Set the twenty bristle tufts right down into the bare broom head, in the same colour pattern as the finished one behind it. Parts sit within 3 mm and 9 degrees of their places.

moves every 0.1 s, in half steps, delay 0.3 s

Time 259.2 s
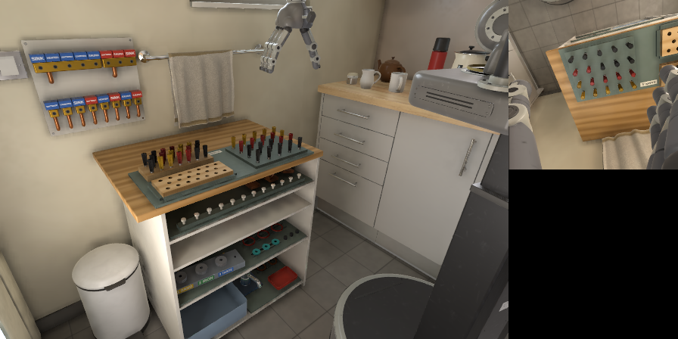C527 R533536510500600500406500465153t500408676i530590678m500590678r470590678e613421474

hold
B500500502
B500500507
B500500514
B500500520
B500500527
R500500498 B500500533
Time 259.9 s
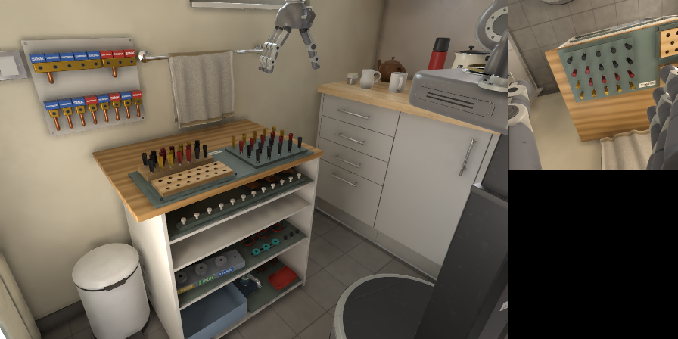C527 R530536507500600500408500462153t500408676i530590678m500590678r470590678e612421473

B500500539
B500500545
B500500551
R500500498 B500500556
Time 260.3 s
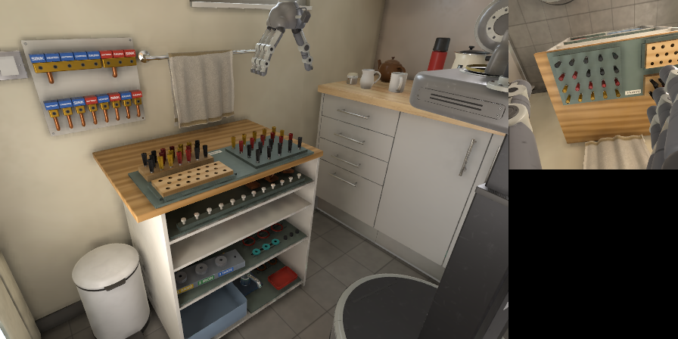C527 R522536493500600500412500452153t500408676i530590678m500590678r470590678e607421469

B500500560
B500500564
B500500568
R500498500 B500500572
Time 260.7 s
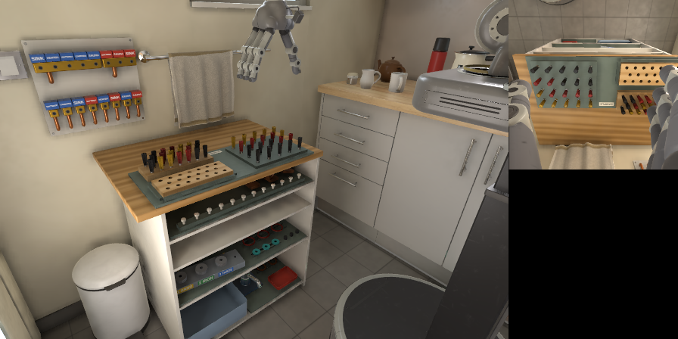C527 R511536468500600500422500437153t500408676i530590678m500590678r470590678e600421461

B500500575
B500500578
B500500580
B500500581
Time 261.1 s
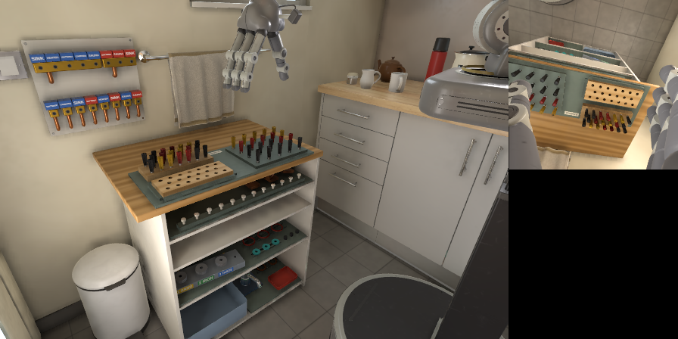C527 R505536435500600500438500421153t500408676i530590678m500590678r470590678e593421448

B500500581
R500500500 B500500582
B500500583
B500500582
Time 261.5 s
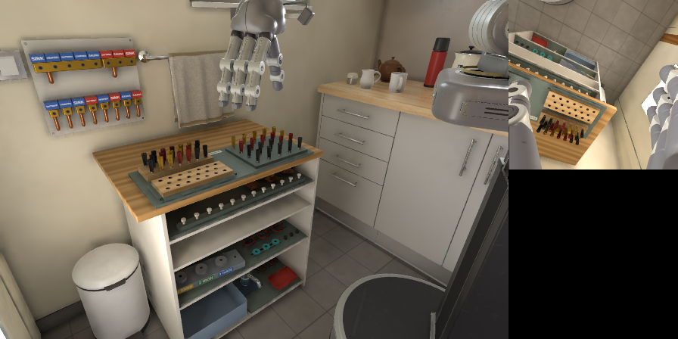C527 R505536403500600500457500410153t500408676i530590678m500590678r470590678e588421433

B500500580
B500500579
B500500577
B500500573
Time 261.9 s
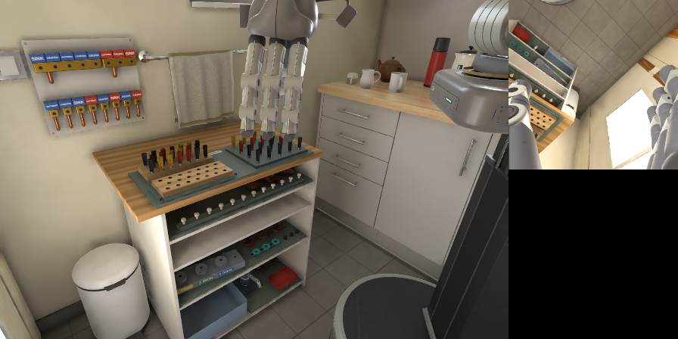C527 R517536362500600500484500401153t500408676i530590678m500590678r470590678e587421416

B500500570
B500500567
B500500562
B500500557
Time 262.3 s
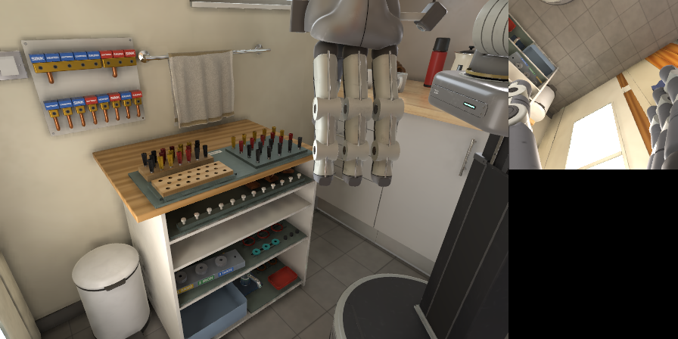C527 R534536333500600500507500400153t500408676i530590678m500590678r470590678e591421402

B500500552
R500500502 B500500547
R498500502 B500500541
B500500536
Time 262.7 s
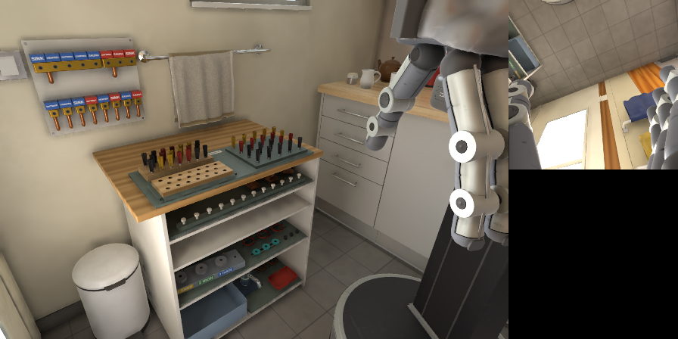C527 R549536316500600500522500403153t500408676i530590678m500590678r470590678e596421391

B500500529
B500500523
B500500516
R498500502 B500500510
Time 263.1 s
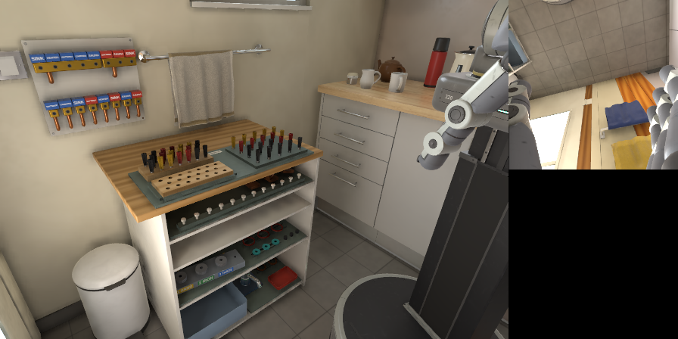C527 R562536305500600500533500406153t500408676i530590678m500590678r470590678e599421385

B501500504
B507500501
B518500499
B530500499
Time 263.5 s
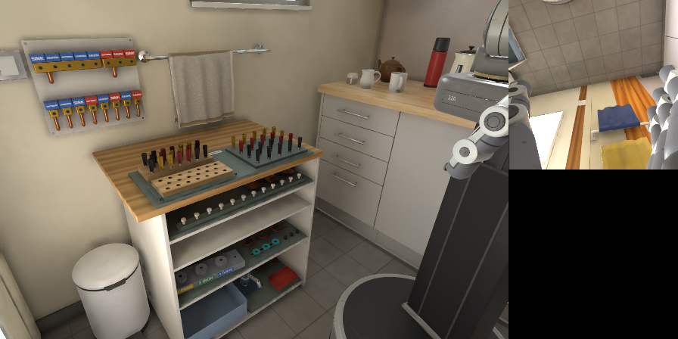C527 R566536303500600500537500407153t500408676i530590678m500590678r470590678e601421383

B540500500
B549500500
B555500500
B560500500
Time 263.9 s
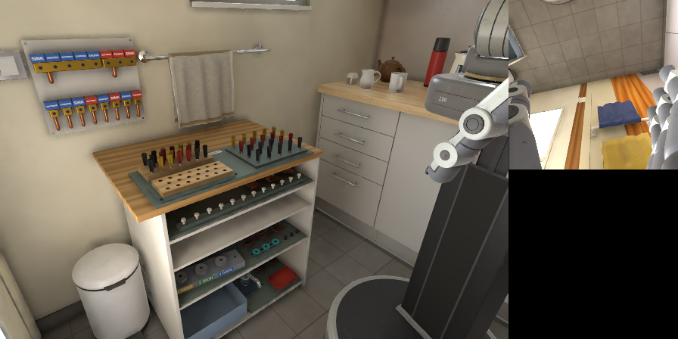C527 R552536297500600500537500407153t500408676i530590678m500590678r470590678e589421379

B563500500
B564500500
B561500500
B557500500
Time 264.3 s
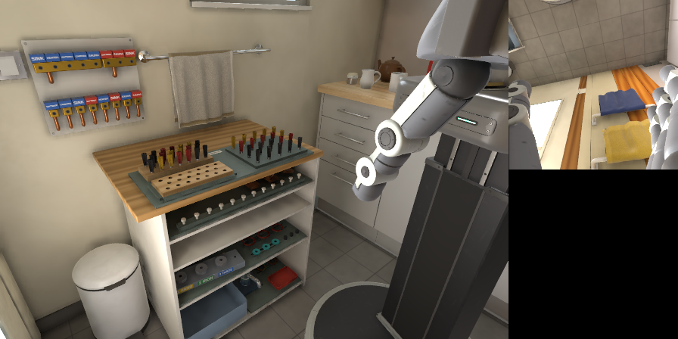C527 R530536289500600500537500407153t500408676i530590678m500590678r470590678e565421369

B550500500
B542500500
B532500500
B521500500
